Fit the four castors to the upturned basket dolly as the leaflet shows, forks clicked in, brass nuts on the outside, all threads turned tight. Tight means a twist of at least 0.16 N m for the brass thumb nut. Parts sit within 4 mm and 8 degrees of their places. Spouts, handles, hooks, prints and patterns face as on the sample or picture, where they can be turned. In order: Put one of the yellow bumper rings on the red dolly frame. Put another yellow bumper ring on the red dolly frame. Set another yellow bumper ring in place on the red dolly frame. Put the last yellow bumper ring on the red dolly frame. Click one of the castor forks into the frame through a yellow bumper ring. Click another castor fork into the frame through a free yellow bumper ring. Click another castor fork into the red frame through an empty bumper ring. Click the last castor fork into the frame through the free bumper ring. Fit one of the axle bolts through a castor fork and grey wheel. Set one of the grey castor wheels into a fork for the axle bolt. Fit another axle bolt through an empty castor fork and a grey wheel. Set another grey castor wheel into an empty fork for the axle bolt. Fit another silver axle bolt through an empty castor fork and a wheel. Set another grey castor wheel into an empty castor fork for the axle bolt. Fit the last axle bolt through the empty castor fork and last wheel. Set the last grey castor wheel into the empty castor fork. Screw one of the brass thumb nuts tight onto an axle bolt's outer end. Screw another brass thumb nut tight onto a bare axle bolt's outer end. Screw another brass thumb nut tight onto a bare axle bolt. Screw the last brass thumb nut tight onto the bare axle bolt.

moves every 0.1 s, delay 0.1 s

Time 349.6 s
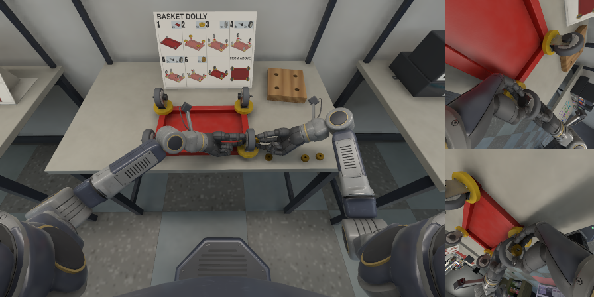C557 R532628341400500496499599514030t513525624i525570625m505569625r490541560l479540555e586621263 L516628341600500504502409458026t522475624i522434624m505435625r490458556l478458551e408611275 E500557

Rr500500502
Ri500498500r500500502l500500502
Rr500500502l500500502 Lm501501500
R502500499 L498500499
R505499499r500499501 L495499499i501496501
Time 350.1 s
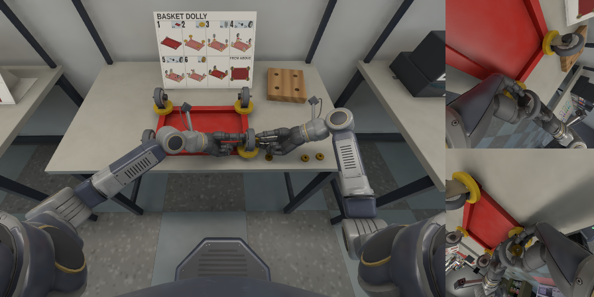C557 R532628341400500496499599514029t515524625i524569625m506569625r490541564l479539558e586621263 L516628341600500504502409458026t522474624i522434625m504433625r490458556l478458551e408611275 E500557

R511495499r500499501 L490496499t498500500i501499500m500498500r500501502l500501501
R514490500 L486491499t496501500m501497500r500501503l501503503
R515483500503498499500 L484482499502502502500t494501501r500501507l500501504
R514475500506497497500 L485473499503504504500t495506501i500495500m501493501l500501503e486482508
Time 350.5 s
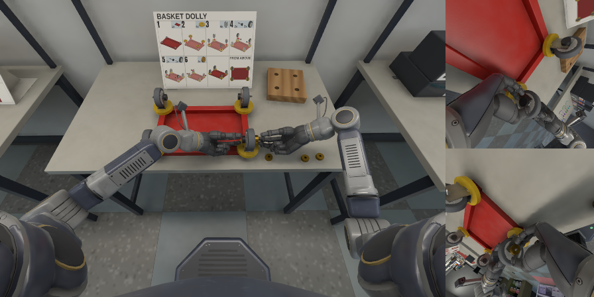C557 R536626341400500496499599514029t515524625i524568625m506569625r490540566l479539559e588620263 L513626341600500504502409458028t521474624i523431625m505433625r490459557l478460552e405610273 E500557

R509468500509495496500i500501500 L490464499505506506500l500499504e486474518
R505465500511493495500 L495458500507507508500r500500502l501501504e488469526
R501464500514492494500 L498456501509509511500r500500502l501501504
R500463500515492493500e515482515 L502457500510510512500t499501500r500500502
